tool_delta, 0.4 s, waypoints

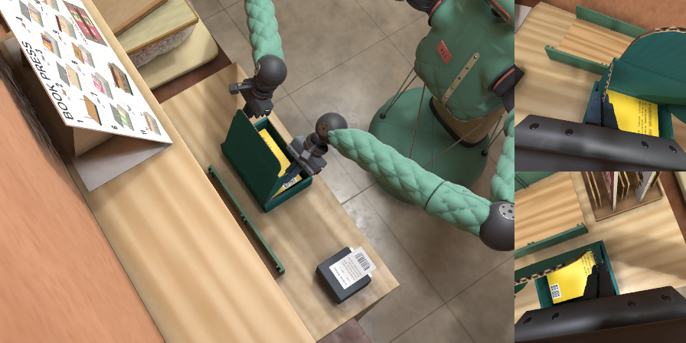R -66 1597 789, -37 90 -23, -47 3 88, 2. L 56 1619 605, -58 69 -43, -62 -3 79, 2. Base. Camera 1776, -2 93 36, 100 2 0

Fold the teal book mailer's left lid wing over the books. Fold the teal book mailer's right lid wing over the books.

R463504512502531498498 L466497502497530501498 B500500500
